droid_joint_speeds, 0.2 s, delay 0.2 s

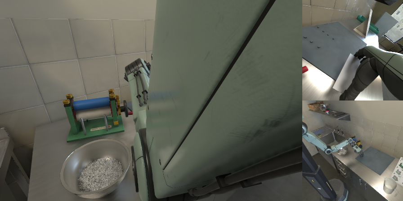R joints 57 19 84 -31 -84 64, 328 -545 87, 6 -2 -100, -52 -85 -2, 115, tips 19 -23 142, 28 136 144, 6 136 146, -16 127 145. Torso joints 844. Base. Camera 142 3 448, 34 -83 -45, -93 -37 -2

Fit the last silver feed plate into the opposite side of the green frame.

[-0.49, -0.08, 0.31, -0.08, -0.42, 0.63, 0.00, 0.000, 0.000, 0.000, 0.000, 0.000, 0.000, 0.000, 0.000, 0.000, 0.000, 0.000, 0.000, 0.000, 0.000, 0.000, 0.00]
